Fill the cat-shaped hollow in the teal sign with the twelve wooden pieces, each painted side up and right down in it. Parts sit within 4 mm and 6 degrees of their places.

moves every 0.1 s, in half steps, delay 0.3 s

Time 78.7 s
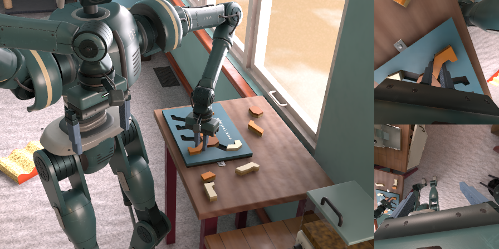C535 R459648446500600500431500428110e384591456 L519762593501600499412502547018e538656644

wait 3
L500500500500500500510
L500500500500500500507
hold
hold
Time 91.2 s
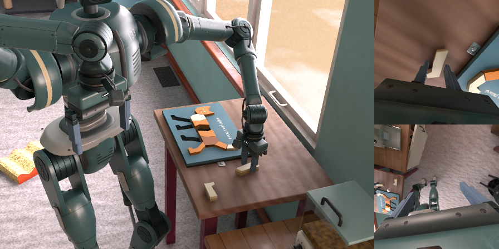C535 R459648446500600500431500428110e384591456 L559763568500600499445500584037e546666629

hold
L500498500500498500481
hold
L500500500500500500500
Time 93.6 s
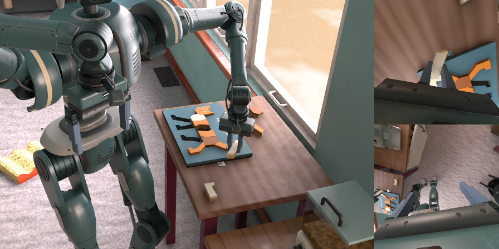C535 R459648446500600500431500428110e384591456 L545752580501600499404501528023e540654642

L441498545500414500500
L441500545500414500500
L443500546499416502500
L443500546499416502500
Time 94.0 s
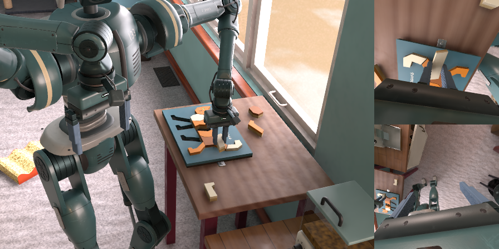C535 R459648446500600500431500428110e384591456 L533752590501600499406501466023e536647647

L443502544502418501500e483488516
L448502543502420501500e484490512
L461506532500438500500
L470510523499458502500
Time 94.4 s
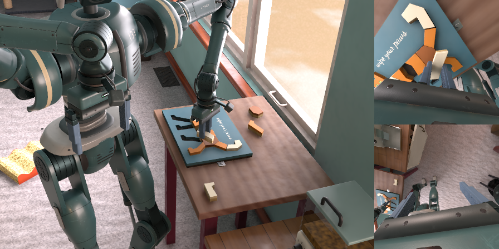C535 R459648446500600500431500428110e384591456 L520752600501600499445499417023e533642649

L485512510500478500500
L494512505500492500500
L499510502e497512503
L500508500e494510507
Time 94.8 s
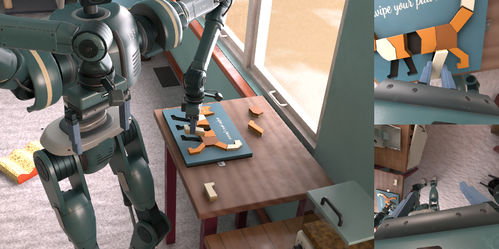C535 R459648446500600500431500428110e384591456 L511753607501600499489499401023e531640651

Le498506501
hold
hold
hold
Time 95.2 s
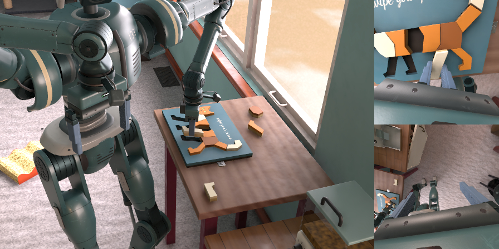C535 R459648446500600500431500428110e384591456 L511756608501600499493499400023e531643651

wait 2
Re500500500 L498502501501498498500e491506508
L496502501e485510514
L496502499e483512514
L494504498e488512511
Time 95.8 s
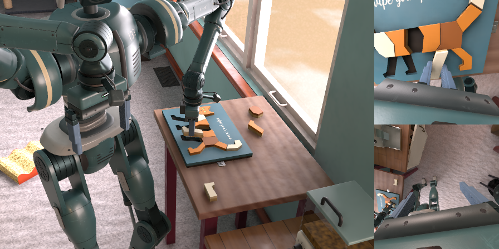C535 R459648446500600500431500428110e384591456 L511756608501600499492499400023e531643651

Re500500500 L498508499e493512504
L500510500e501508498
L502510501
L502508501
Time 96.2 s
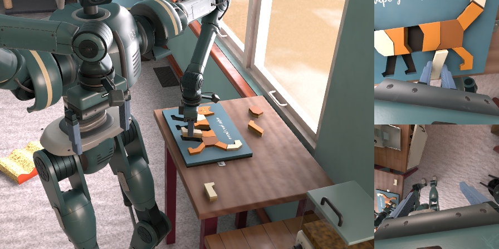C535 R459648446500600500431500428110e384592457 L510756607502600499493499400023e527645654

L502508501501500502500
L502506501
L501502498500500500500
L500500500
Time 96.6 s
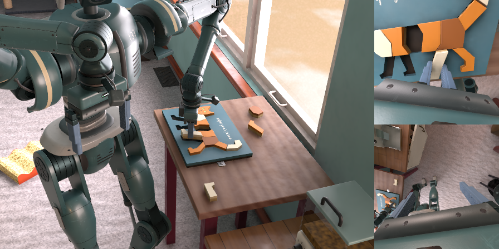C535 R459648446500600500431500428110e384592456 L510759607502600499493499400023e528647653

hold
hold
L500496500
L502490501499498498500
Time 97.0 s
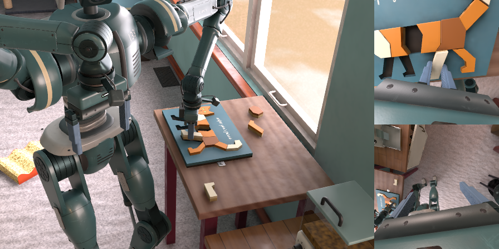C535 R459648446500600500431500428110e384592456 L510759607501600500493500400023e529647652

L500492500
L498498499500500500500
hold
hold
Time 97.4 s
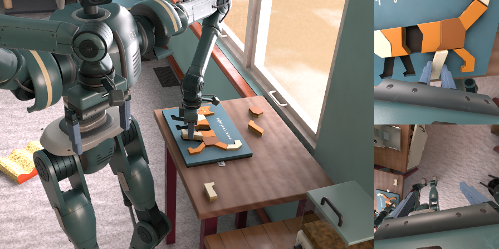C535 R459648446500600500431500428110e384592456 L510758607502600499494499400023e528647653

hold
hold
hold
hold
L498498501
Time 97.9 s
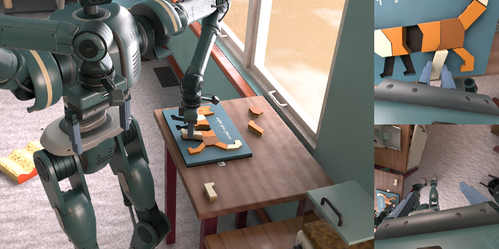C535 R459648446500600500431500428110e384592456 L510758607502600499494499400023e528647653

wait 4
L500496500
L500492500
hold
hold
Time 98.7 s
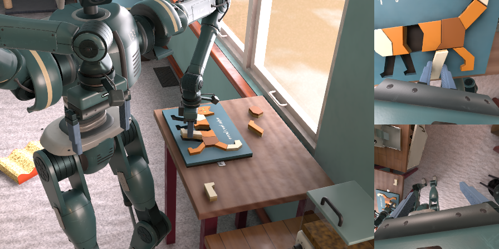C535 R459648446500600500431500428110e384592456 L509758608502600499494499400023e528646654

L500500500e507498496
hold
hold
hold
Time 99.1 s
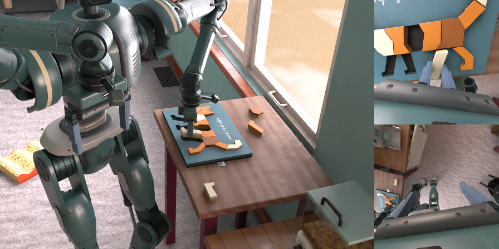C535 R459648446500600500431500428110e384592456 L509757608502600499494499400023e526646655

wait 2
L500500500500502500500
hold
L500504500
L501508498e503506497
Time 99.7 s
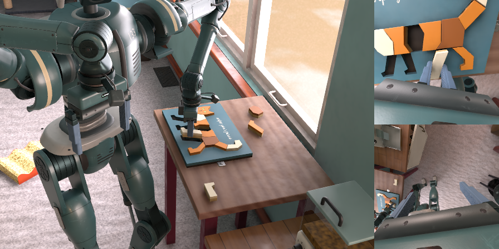C535 R459648446500600500431500428110e384591456 L509757608502600499494499400023e527645654

L502508499e503506497
L502508501e504506493
L502508501
L502508501501500502500
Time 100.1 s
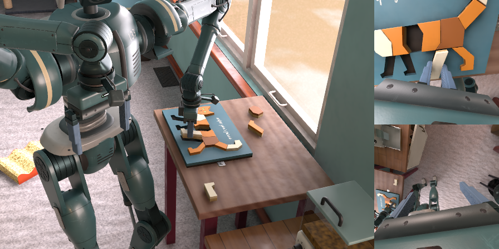C535 R459648446500600500431500428110e384591456 L509758607502600499493499400023e528646653

L500504500
L500502500500500500500
L500500500
hold
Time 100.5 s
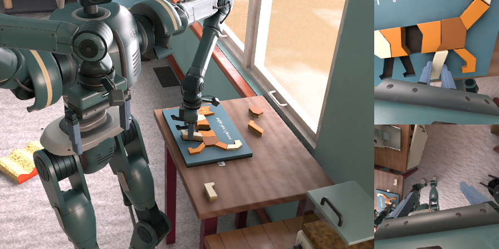C535 R459648446500600500431500428110e384591456 L510760607500600500493500400023e530647652

hold
L500494500499500502500
L500490500499500504500
L498494499
L496498499
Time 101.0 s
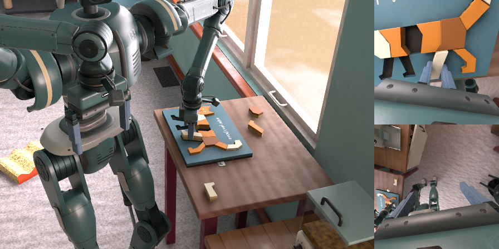C535 R459648446500600500431500428110e384591456 L510760607501600500493500400023e530647652

hold
hold
hold
Le507500498
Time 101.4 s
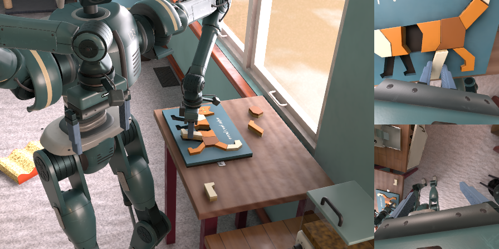C535 R459648446500600500431500428110e384591456 L509758607499600499493499400023e528646653

L498500501500502500500
L498502501
L498508499
L500510500
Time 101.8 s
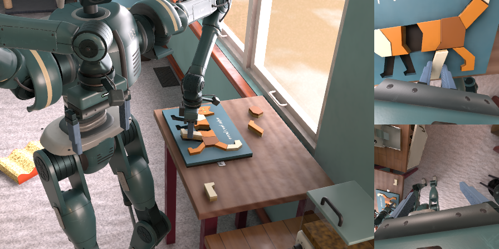C535 R459648446500600500431500428110e384591456 L509758607499600499493499400023e528646653

L500510500
L500510500
L502510501
L502510501
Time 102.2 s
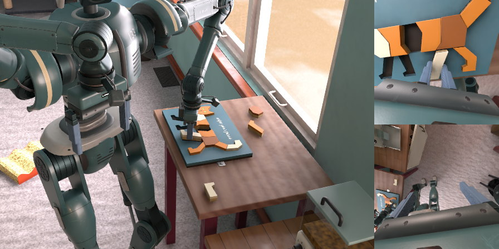C535 R459648446500600500431500428110e384591456 L509760608499600499492499400023e530647652

L502510501499500502500
L502506499
hold
L500502500
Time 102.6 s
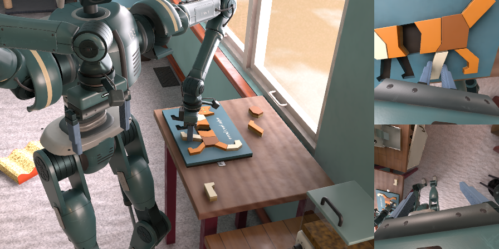C535 R459648446500600500431500428110e384591456 L509762607499600499492499400023e533649650

L500502500
hold
L500500500
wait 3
L500500500500500500510
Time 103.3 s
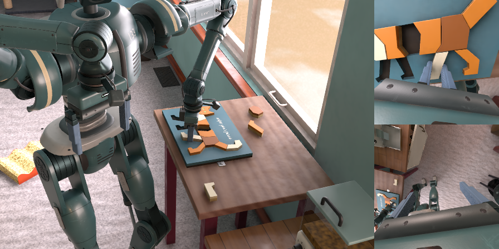C535 R459648446500600500431500428110e384591456 L509763607498600499492499400023e533649649

L500500500500500500507
hold
hold
L500498500
L498492501
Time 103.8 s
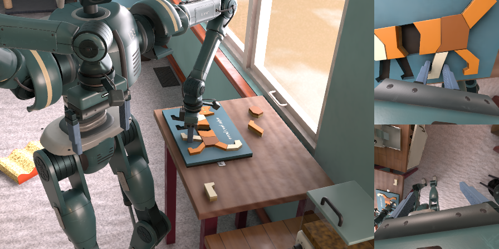C535 R459648446500600500431500428110e384591456 L509763607498600499492499400030e533649649

L499484502501498498500
L507474506
L522470517500492500540e453462532
L549478539500482500540e454450530
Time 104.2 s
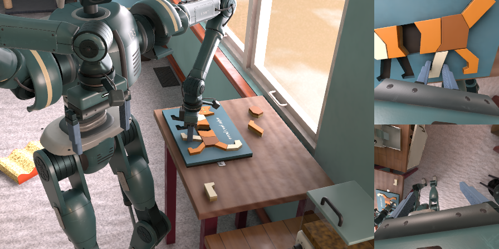C535 R459648446500600500431500428110e384591456 L509761608498600499492499400030e532648650

L574488559500474500540
L593496575501468498532
L601498582501466498500
L606500585500464500500
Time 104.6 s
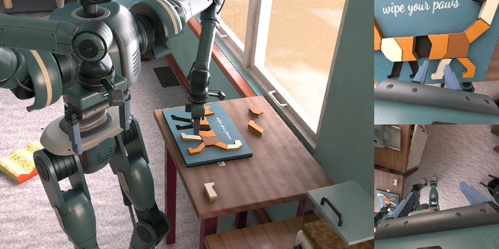C535 R458648446500600500431500428110e384591456 L517756614499600499502499400043e524641656

L605500583500464500500
L607502583501462498500e510506495
L605502583501462498500e506520500
L605504583501464498500e513532498
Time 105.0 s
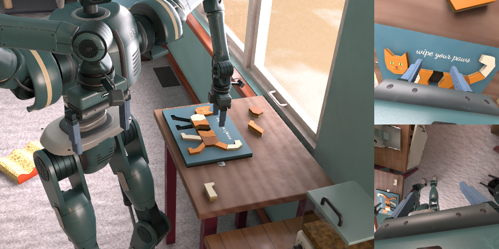C535 R459648446500600500431500428110e384591456 L540756631499600499528499404070e520633658

L599508581501466498500e526538489
L589512572500468500500e534544483
L571510558502476501500
L544506534502486499500
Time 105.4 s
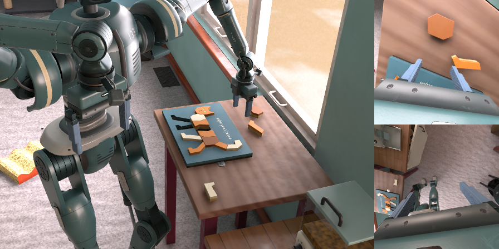C535 R459648446500600500431500428110e384591456 L563756649501600499553499415070e522637657

L518504516502492499500
L507502506
L501502504
L499502502500500500500
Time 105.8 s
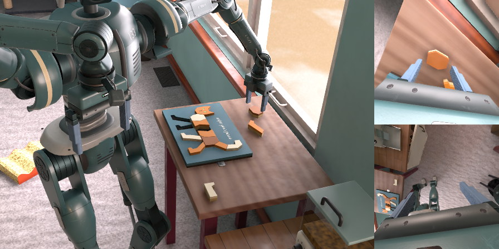C535 R459648446500600500431500428110e384591456 L576758659501600499565499424070e529644653

hold
hold
L496510499
L494522498
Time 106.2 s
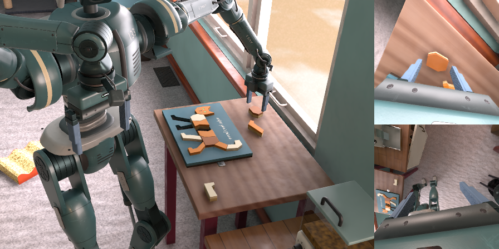C535 R459648446500600500431500428110e384591456 L576759660501600499566499425070e530645652

L499526498
L498524499
L500520500
L500514500
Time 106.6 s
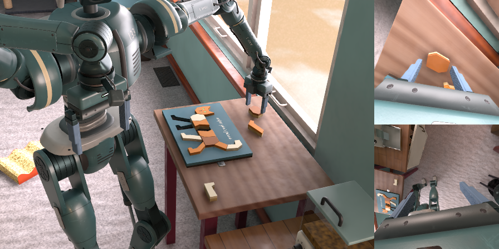C535 R459648446500600500431500428110e384591456 L576762660501600499566499425070e531646651

hold
L500502500
L500500500500500500481
hold
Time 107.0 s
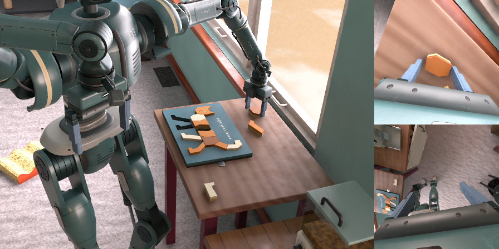C535 R459648446500600500431500428110e384591456 L576765659501600499566499425070e534649648

hold
hold
hold
hold
L500500500500500500495
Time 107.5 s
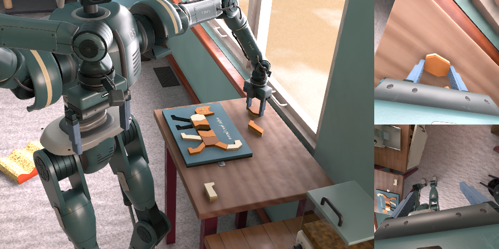C535 R459648446500600500431500428110e384591456 L576765659501600499566499425056e534649648

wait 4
L500490500
L500478500
L498464499
Re502500501 L495456496500504500500e473468521
L484452489500516500500
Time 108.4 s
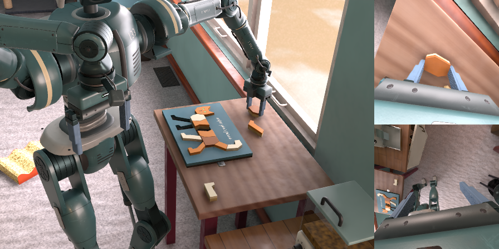C535 R459648446500600500431500428110e384591456 L576764659501600499566499425056e534648649

L467458478499534502500
L447472462498558499500
L429488450498576499500
L419496443500586500500e469468514
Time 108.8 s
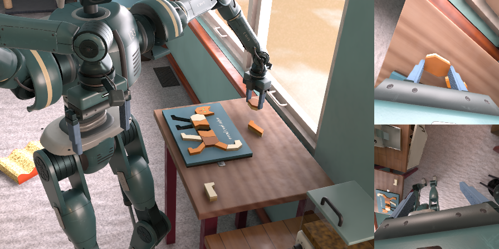C535 R459648446500600500431500428110e384591456 L573755658501600500559499420056e528642654

L415498440499590502500e474472509
L414500439498592501500e484476504
L414500439499592502500e492478500
L415500440500590500500e496484499
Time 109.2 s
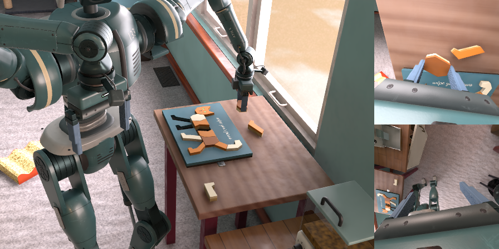C535 R459648446500600500431500428110e384591456 L557752647501600499505499400056e520633658

L417502442500590500500e498494499
L416502444500588500500e498502501
L422504446500584500500
L441508458500566500500
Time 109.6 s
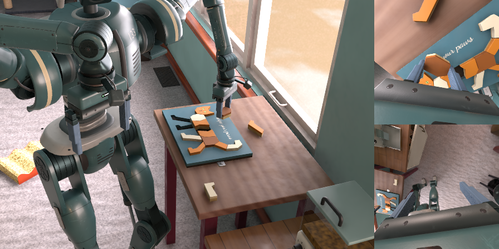C535 R459648446500600500431500428110e384591456 L539752634501600499440500420056e518629658

L460510472500544500500
L478512483500524500500
L491512495
L500510500500502500500
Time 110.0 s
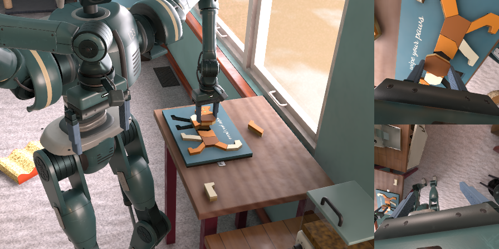C535 R459648446500600500431500428110e384591456 L524753624501600499407501464056e518630658

L502508501
L500504500
hold
hold
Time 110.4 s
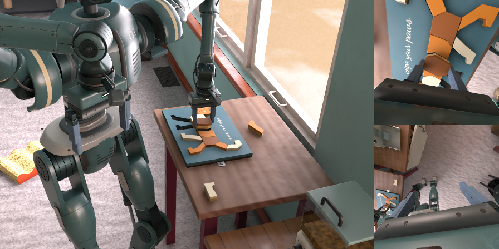C535 R459648446500600500431500428110e384591456 L522755623501600499404501471056e520633658

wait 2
L501500502
L501504502
L501506502
L499508502
L500510500
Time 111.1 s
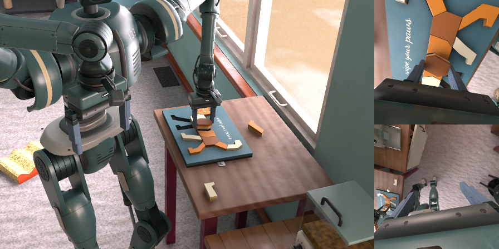C535 R459648446500600500431500428110e384591456 L522756623501600499404501471056e520634657

L500510500
L500510500
L500510500
L500510500
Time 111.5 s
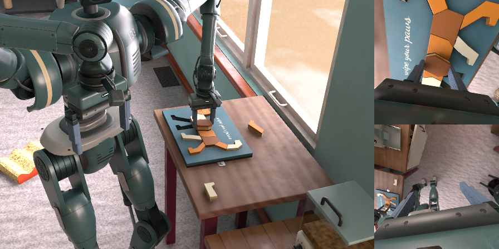C535 R459648446500600500431500428110e384591456 L522757623501600499404501471056e521635657

L500510500
L500510500
L500510500
L500510500
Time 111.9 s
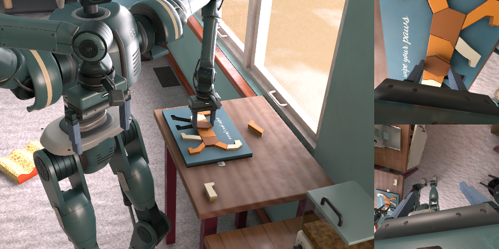C535 R459648446500600500431500428110e384591456 L522760623501600499404501471056e523637656

L500510500
L500508500
hold
L500500500
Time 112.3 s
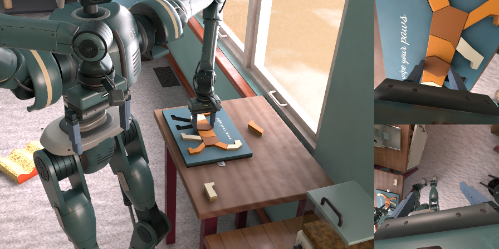C535 R459648446500600500431500428110e384591456 L522762623501600499404501471056e525639656

hold
hold
hold
hold
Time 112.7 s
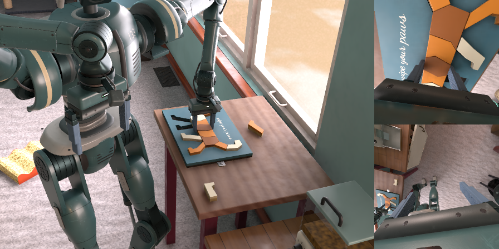C535 R459648446500600500431500428110e384591456 L522763623501600499404501471056e525640655

hold
L500500500500500500510
L500500500500500500507
hold
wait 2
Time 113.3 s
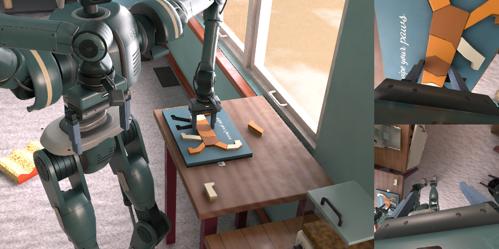C535 R459648446500600500431500428110e384591456 L522763623501600499404501471065e525640655

L500492500
L500482500
L500474494
L502470480500500500474
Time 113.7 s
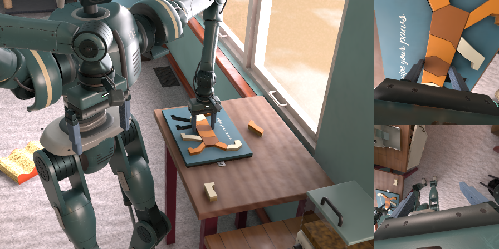C535 R459648446500600500431500428110e384591456 L522762623501600499404501471063e525640655

L504476449
L506484416
L507492390
L508498371
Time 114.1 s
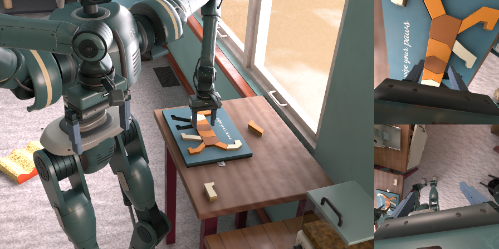C535 R459648446500600500431500428110e384591456 L522757620501600499404501471055e522636657

L509502363500498500500
L508502365
L508502365
L508502365
